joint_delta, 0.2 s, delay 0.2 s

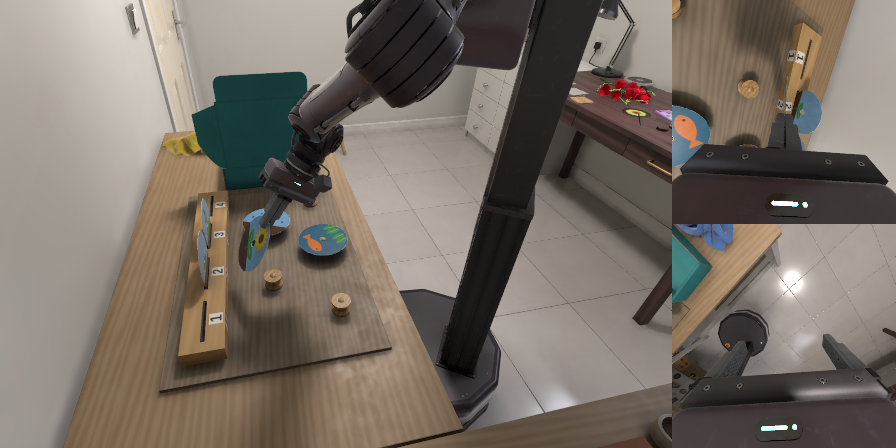R joints -5 118 -4 106 -72 24 110, 389 -475 399, 0 0 -100, 0 -100 0, 110. L joints -21 80 -26 125 -27 -67 50, 340 402 168, 39 45 -80, 57 57 60, 0. Torso joints 909. Base. Camera -32 921 637, 31 -73 -60, -92 -39 0

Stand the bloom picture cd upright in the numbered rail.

R501500500500500500500500 L578491565505281609368500 B500500500
